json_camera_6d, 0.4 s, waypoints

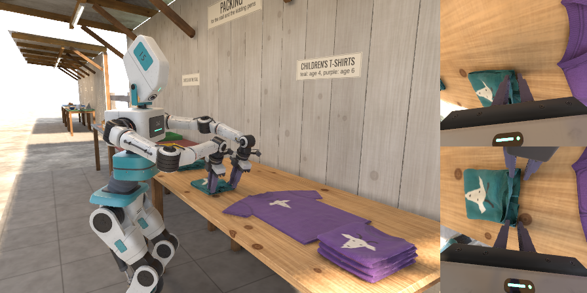R -44 209 1498, -13 84 52, 47 52 -71, 22. L 66 196 1568, -25 85 46, 45 52 -72, 22. Base. Camera 506, 0 -98 -18
{"right": {"position": [-0.044, 0.209, 1.498], "rotation": [0.871, -0.151, 0.468, 0.473, 0.517, -0.714], "gripper": 0.022}, "left": {"position": [0.066, 0.196, 1.568], "rotation": [0.856, -0.024, 0.517, 0.451, 0.522, -0.724], "gripper": 0.022}, "base": [0.000, 0.000, 0.000]}

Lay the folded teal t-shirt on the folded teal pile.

{"right": {"position": [-0.031, 0.209, 1.473], "rotation": [0.868, -0.152, 0.472, 0.495, 0.306, -0.813], "gripper": 0.022}, "left": {"position": [0.079, 0.195, 1.545], "rotation": [0.861, -0.019, 0.508, 0.489, 0.305, -0.817], "gripper": 0.022}, "base": [0.000, 0.000, 0.000]}
